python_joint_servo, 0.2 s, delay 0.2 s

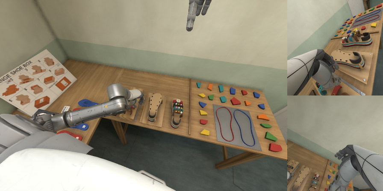R joints 111 35 -60 90 -102 102 -104, 546 70 623, 0 0 -100, 100 0 0, 104, tips 9 -10 133, 25 112 135, 7 113 135, -11 113 131. L joints 6 47 -36 123 22 -59 29, 513 248 106, 4 -1 -100, -91 42 -4, 24, tips 15 -30 134, 26 -71 135, 6 -71 135, -11 -44 71. Torso joints 882. Base. Head 24 52. Camera 124 33 762, 56 25 -79, 41 -91 0
right.servo_j([1.936, 0.606, -1.039, 1.567, -1.783, 1.773, -1.811])
right.gripper.move(0.104)
right.move_thumb(0.009, -0.010, 0.133)
right.move_index(0.025, 0.112, 0.135)
right.move_middle(0.007, 0.113, 0.135)
right.move_ring(-0.011, 0.113, 0.131)
left.servo_j([0.101, 0.816, -0.630, 2.143, 0.387, -1.028, 0.498])
left.gripper.move(0.024)
left.move_thumb(0.015, -0.030, 0.134)
left.move_index(0.026, -0.071, 0.135)
left.move_middle(0.006, -0.071, 0.135)
left.move_ring(-0.011, -0.044, 0.071)
torso.move(0.882)
base.move(0.000, 0.000, 0.000)
head.move(0.422, 0.902)

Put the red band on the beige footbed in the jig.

left.servo_j([0.018, 0.722, -0.544, 2.144, 0.185, -1.151, 0.693])
left.gripper.move(0.025)
